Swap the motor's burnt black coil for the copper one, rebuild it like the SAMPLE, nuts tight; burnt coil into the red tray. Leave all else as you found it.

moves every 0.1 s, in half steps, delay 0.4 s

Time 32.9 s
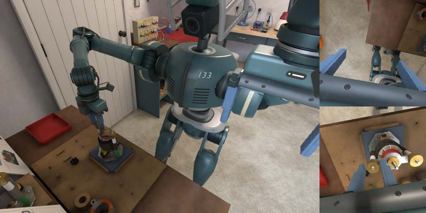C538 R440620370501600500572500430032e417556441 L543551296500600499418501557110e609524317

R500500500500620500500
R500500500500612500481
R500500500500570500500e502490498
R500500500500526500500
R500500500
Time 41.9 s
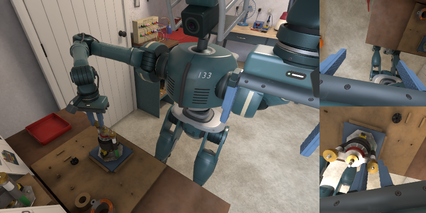C538 R441619370501600501400501510023e415563441 L543551296500600499418501557110e609525317

R496448496500506500500
R489456489500528500500e504478494
R483480481500556500500e503480488
R476494472500580500500e501486482
R469500465500596500500e502488476
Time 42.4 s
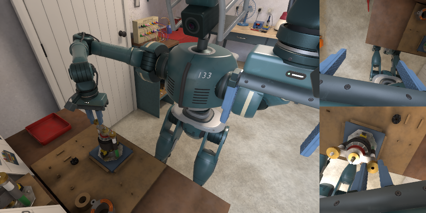C538 R440612369501600500401501514023e416561441 L543551296500600499418501557110e609525317

R467502461498602500500e502490472
R465502459498602502500e502490470
R461506459500602502500e503490464
R459510455500602500500e503494460
R463520457500602500500e505492462
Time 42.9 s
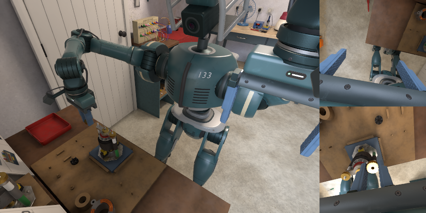C538 R432611360501600500442501582023e416557435 L543551296500600499418501557110e609524317

R469530463500602500500
R476542472498594502500
R482558479500578502500
R489580487500546500500
R494598496
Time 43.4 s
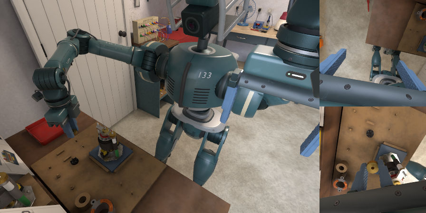C538 R424615350500600501524499597023e417555425 L543551296500600499418501557110e609524317

R500606500498502500500e493538489
R502604500e495536486
R502600500e498536480
R500590502
R500564502
